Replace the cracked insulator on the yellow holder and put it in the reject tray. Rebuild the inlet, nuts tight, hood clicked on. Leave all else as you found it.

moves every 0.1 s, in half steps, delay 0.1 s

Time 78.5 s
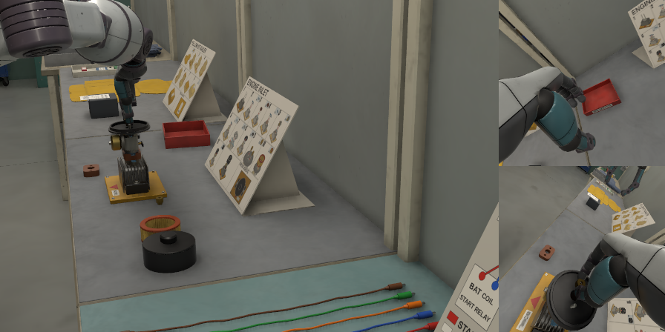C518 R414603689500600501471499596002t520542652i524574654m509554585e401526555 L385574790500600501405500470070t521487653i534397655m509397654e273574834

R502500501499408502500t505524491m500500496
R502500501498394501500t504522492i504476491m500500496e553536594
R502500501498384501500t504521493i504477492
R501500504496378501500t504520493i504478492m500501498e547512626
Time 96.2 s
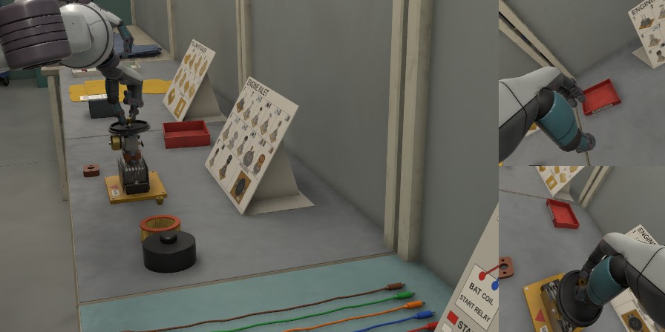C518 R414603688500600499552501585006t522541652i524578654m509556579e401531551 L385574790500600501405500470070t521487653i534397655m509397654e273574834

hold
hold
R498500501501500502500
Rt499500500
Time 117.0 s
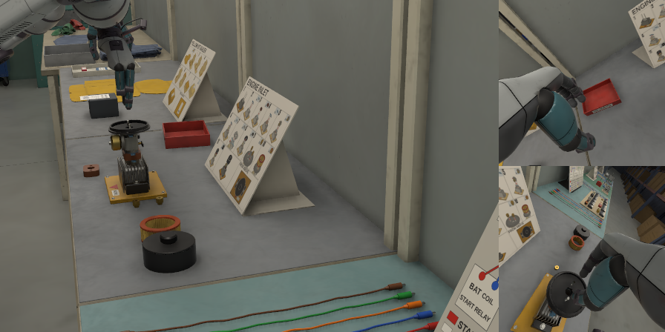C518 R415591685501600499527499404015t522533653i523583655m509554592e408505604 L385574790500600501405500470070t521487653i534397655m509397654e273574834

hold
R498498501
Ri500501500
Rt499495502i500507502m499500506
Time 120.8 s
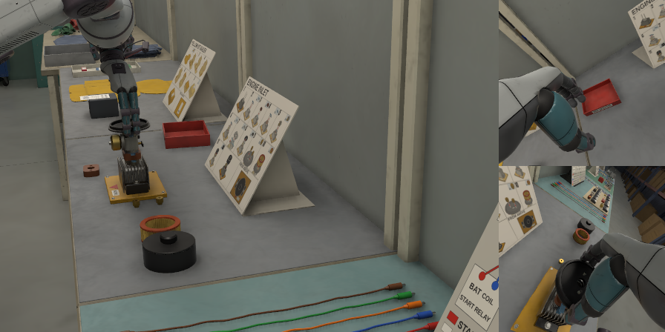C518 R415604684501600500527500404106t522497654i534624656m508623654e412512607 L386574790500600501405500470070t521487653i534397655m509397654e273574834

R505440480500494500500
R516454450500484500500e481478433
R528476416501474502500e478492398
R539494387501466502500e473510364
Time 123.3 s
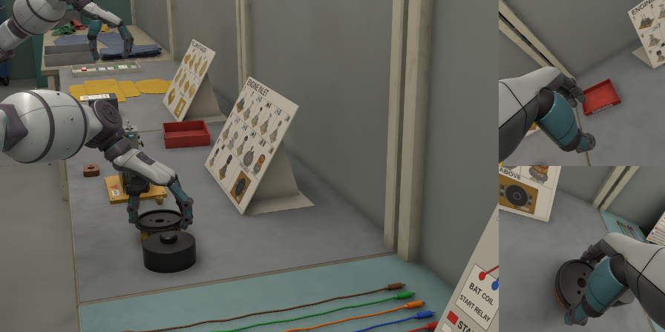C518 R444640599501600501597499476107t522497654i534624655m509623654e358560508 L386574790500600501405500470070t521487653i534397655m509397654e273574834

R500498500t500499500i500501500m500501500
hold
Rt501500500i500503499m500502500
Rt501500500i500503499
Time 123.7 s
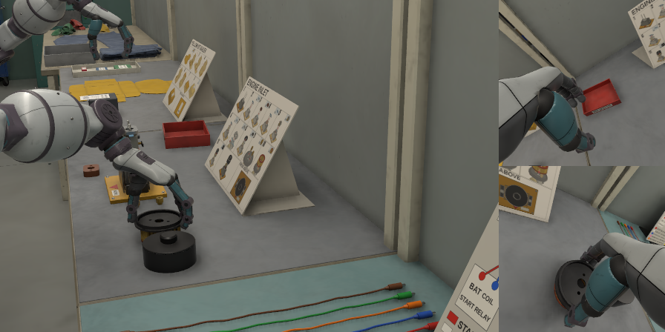C518 R444639599501600501597500476110t521494653i534624656m509624654e358560507 L386574790500600501405500470070t521487653i534397655m509397654e273574834

Rt500498500m500504500
Rt500493499i500505499m500504500
Ri500506498
hold
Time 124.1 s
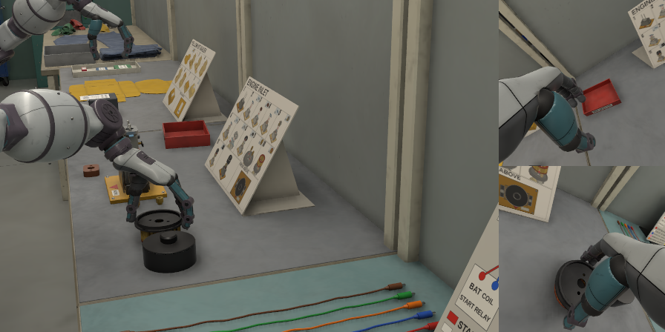C518 R444639599500600501597500476118t522489653i534627655m509628654e358560508 L386574790500600501405500470070t521487653i534397655m509397654e273574834

hold
hold
hold
Ri500499500
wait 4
R500498500
R500484500
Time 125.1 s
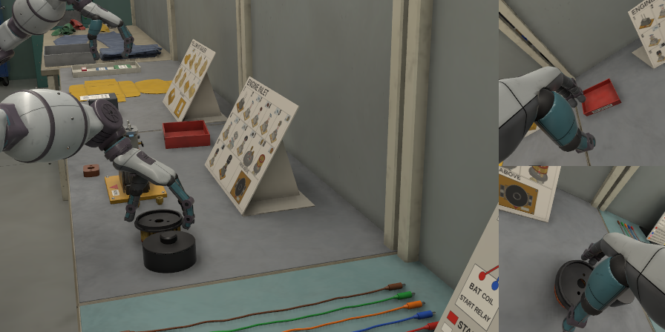C518 R444639599500600501597500476119t522487652i534629654m509629654e358560508 L386574790500600501405500470070t521487653i534397655m509397654e273574834

R499466502
R496440516500498500500
R488420534500494500500t500505501i500495501m500498500
R476418566500488500500t500509501i500492501m500494500
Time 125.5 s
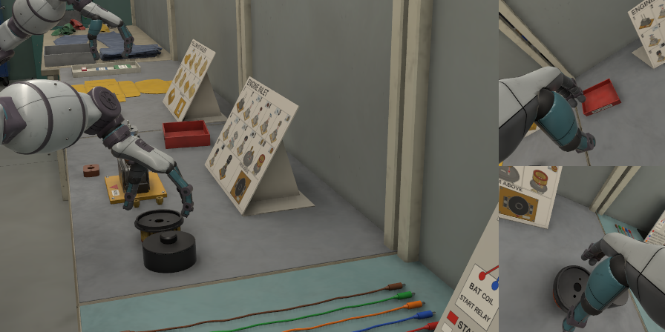C518 R443630601501600501597500477119t522487652i534629654m509629654e358560507 L386574790500600501405500470070t521487653i534397655m509397654e273574834

R466426593500482500500i500492501m500491500
R462430609498480501500t499506500i500494500m500490500
R459432612499480502500t499505500i500495500m500495500
R457432612501480502500t500501500i501500500m500499500
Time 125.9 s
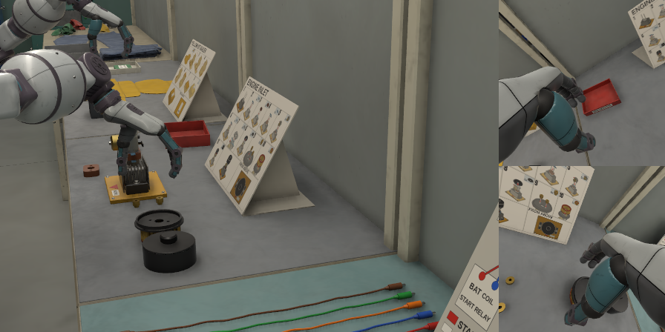C518 R436614620501600500599499489101t522497653i534619655m509618654e366554512 L386574790499600501405500470070t521487653i534397655m509397654e273574834

R459432612501480502500t500506500i500498500m500497500e569440559
R459432612500478500500t500502500m500498500e569434569 Le498494501
R459434614500478500500t500504500e568434578
R456442619501480502500t500499500e568432586
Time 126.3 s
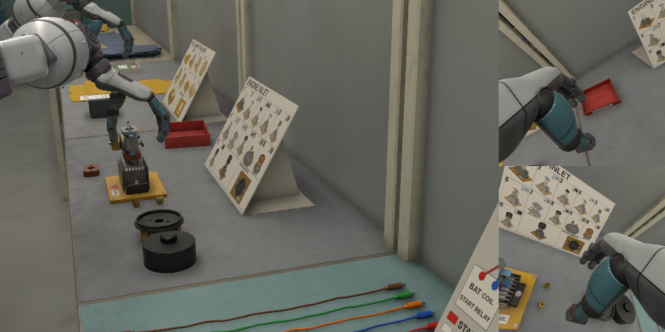C518 R427600644501600500600499504095t521501653i534616655m509616654e381542525 L386574790499600501405500470070t521487653i534397655m509397654e273574834

R457452621501480502500e566434595
R455460623501480502500e563440601
R455470621502480499500e558448605
R461484605502482499500e547462595
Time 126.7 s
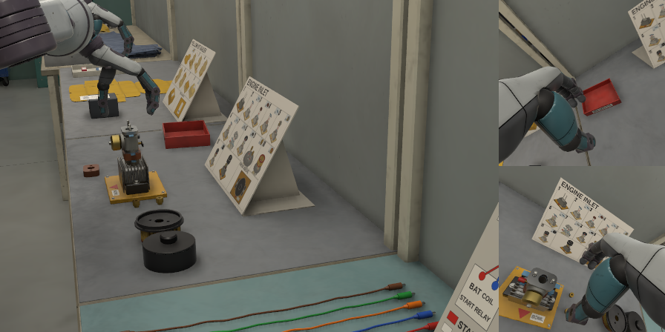C518 R417590669500600500598500518095t521501653i534616655m509616654e395528545 L386574790499600501405500470070t521487653i534397655m509397654e273574834

R468498583502486501500e535474578
R482516550502492501500e525496547
R493530520
R499524504
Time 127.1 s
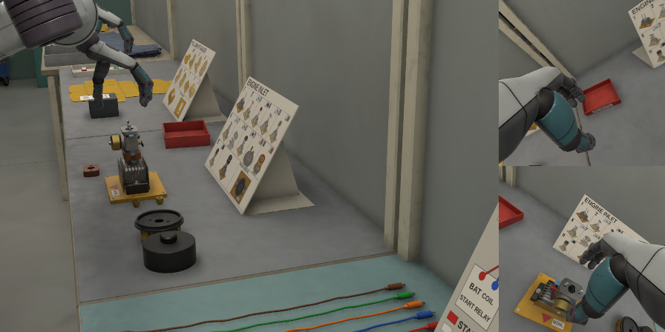C518 R411591685500600500596500527095t521501653i534616655m509616654e404522562 L386574790500600501405500470070t521487653i534397655m509397654e273574834

hold
R500500500500498500500
hold
hold
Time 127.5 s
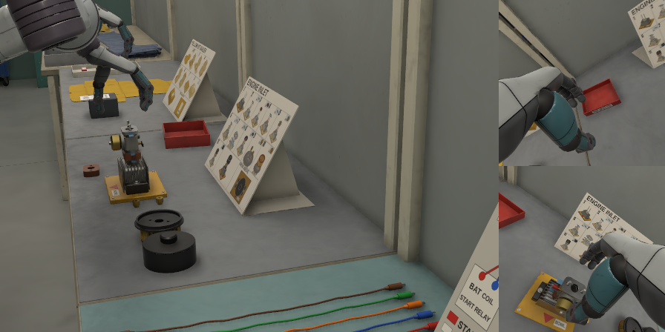C518 R411593685500600501596500528095t521501653i534616655m509616654e405524563 L386574790500600501405500470070t521487653i534397655m509397654e273574834

hold
hold
R501500498
R501502498
hold
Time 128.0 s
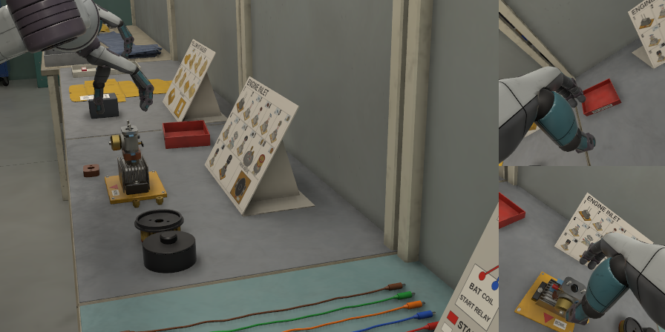C518 R412594685500600501596500528095t521501653i534616655m509616654e405524563 L386574790500600501405500470070t521487653i534397655m509397654e273574834

hold
hold
R499520498
R498544499
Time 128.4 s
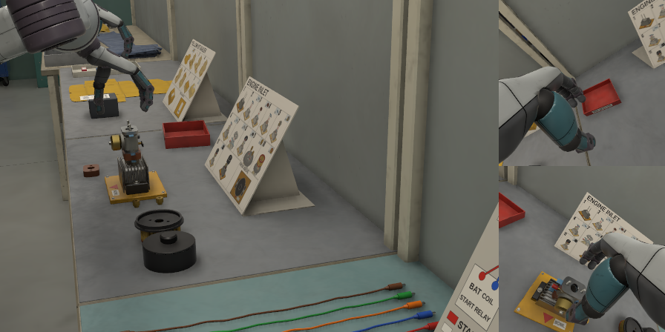C518 R412594685500600501596499528095t521501653i534616655m509616654e405524563 L386574790500600501405500470070t521487653i534397655m509397654e273574834

R497574497e515534511
R499590498t500502500i500498500m501498500e519542510
R499578498t500505500i500495500m501495500e516538512
R500552500i500495500m500495500
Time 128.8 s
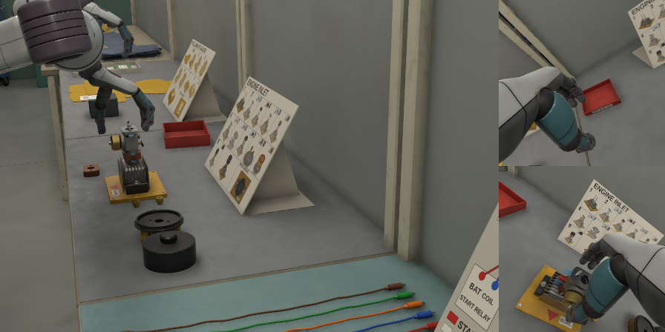C518 R411610684500600500596500528093t521502653i534615655m509615654e408530564 L386574790500600501405500470070t521487653i534397655m509397654e273574834

R498524501t500505500i500495500m500495500
R498508501i500499500m500499500
Rt500509500i500496500m500496500
R500500500500502500500t500502500i500497500m500497500
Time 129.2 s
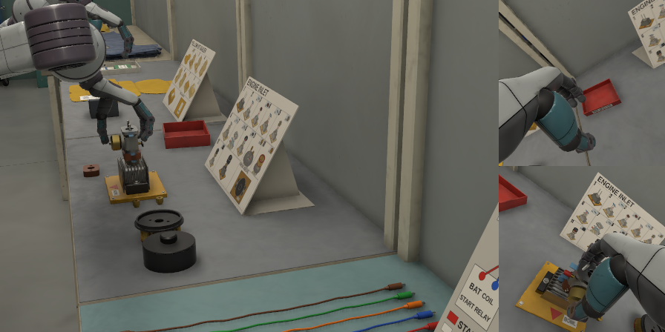C518 R411614684500600501596500527083t522507653i533610655m509610654e409534565 L386574790500600501405500470070t521487653i534397655m509397654e273574834

Rt500503500i500494500m500494500
Rt500505500i500499500m500499500
Rt500509500i500501500m500501500
Rt500505500i500497500m500497500
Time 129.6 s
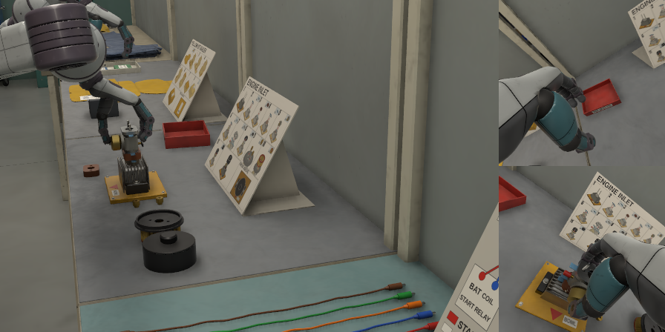C518 R411614684500600501596500527076t521511653i534607655m509607654e409534565 L386574790500600501405500470070t521487653i534397655m509397654e273574834

Rt501511500i499491500m500492499
Rt501517499i499487500m499487499
Rt501518499
Rt501520498i499488499
Rt501521498m500488498
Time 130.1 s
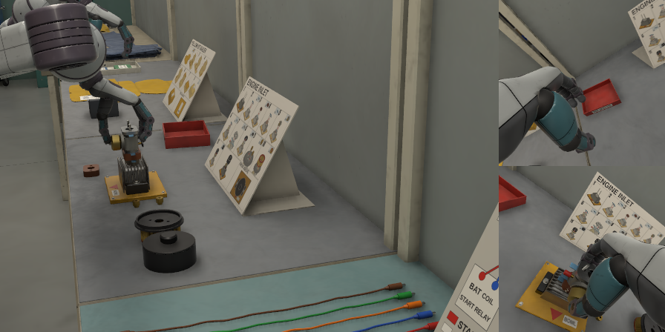C518 R411614684500600501596500527072t522513654i533603655m509606655e409534565 L386574790500600501405500470070t521487653i534397655m509397654e273574834

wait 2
R500498500
R500496500
R500486500
R499480498
R499482498
